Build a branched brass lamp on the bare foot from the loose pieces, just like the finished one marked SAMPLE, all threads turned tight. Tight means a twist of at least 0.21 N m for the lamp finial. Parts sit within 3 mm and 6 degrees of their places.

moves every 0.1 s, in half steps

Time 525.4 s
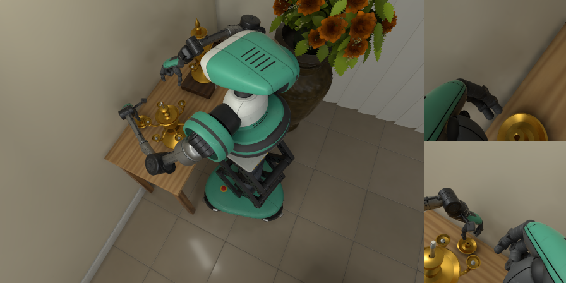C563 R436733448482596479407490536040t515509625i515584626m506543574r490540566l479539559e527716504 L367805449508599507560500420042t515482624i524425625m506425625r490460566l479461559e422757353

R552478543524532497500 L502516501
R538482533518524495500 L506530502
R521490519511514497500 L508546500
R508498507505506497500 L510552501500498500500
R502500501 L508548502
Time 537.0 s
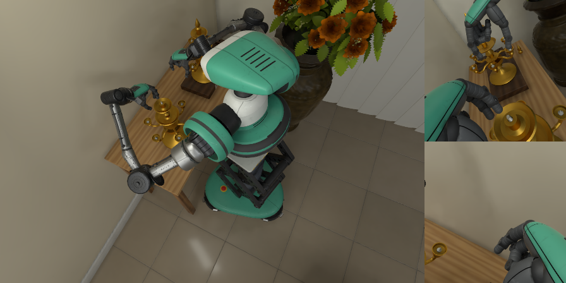C563 R444729456481598496415486551040t515509625i515584626m506543574r490540566l479539559e529711506 L415731414523597503467511406043t515483624i524424626m507425626r490459565l478460559e415736326

L427526404510472461500r500501501l501501501
L428528402510470461500e559536439
L430530401510468461500
L433530400512464462500
L437530399511462464500
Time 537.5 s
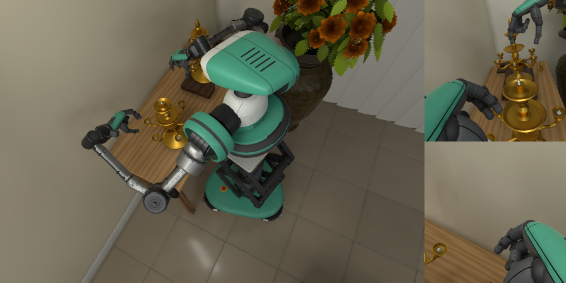C563 R444729456481598496415486551040t515509625i515584626m506543574r490540566l479539559e529711506 L398737390550583524501528404043t515483624i524424626m507425626r490460566l479461560e429746312

L442528403512464468500
L449524413511468472500
L459518429511472478500
L471514445507478485500
L484510470502488492500
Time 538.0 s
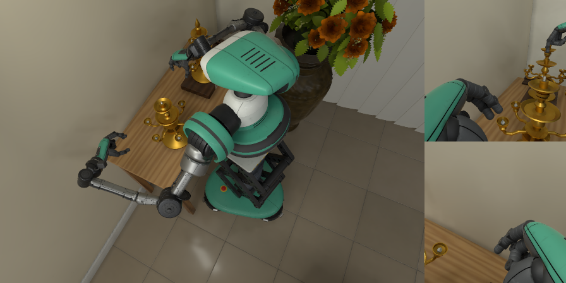C563 R444729456481598496415486551040t515509625i515584626m506543574r490540566l479539559e529711506 L387742371557567547533534412043t515483624i524424626m507425626r490460566l479461560e439753310

L495504490
hold
L500500500500500500500
L500500500
R500500500
Le504492495
hold
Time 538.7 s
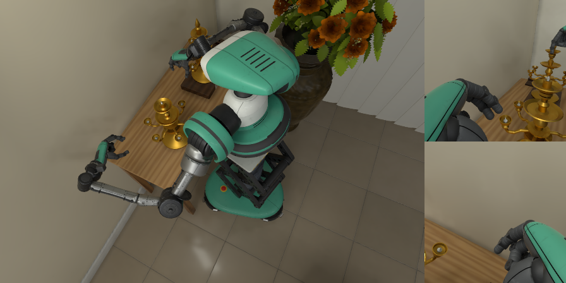C563 R444729456481598496415486551040t515509625i515584626m506543574r490540566l479539559e529711506 L386742369557566548535533413043t515483624i524424626m507425626r490460566l479461560e439753309

R500500500e507488498 L500500500e505486497
Re509486497 Le508486502
Re512480495 L500500500e510478501
Re514482496 Le510476501
Re514480496 Le510474501
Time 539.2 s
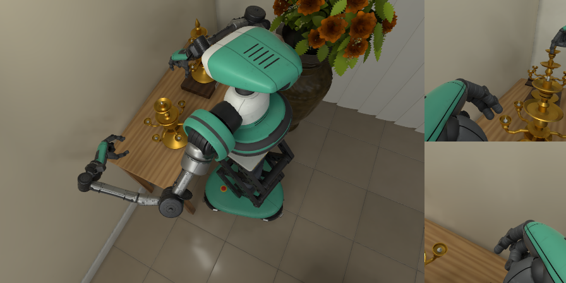C563 R444729456482598496415486551040t515509625i515584626m506543574r490540566l479539559e532707505 L386742369557566548535534413043t515483624i524424626m507425626r490460566l479461560e441749309

R502502501e514478494 L500502500e510472501
Re514476494 Le512468502
Re514474494 Le512466502
Re513472493 Le511464504
R500502500e513472493 Le510464503
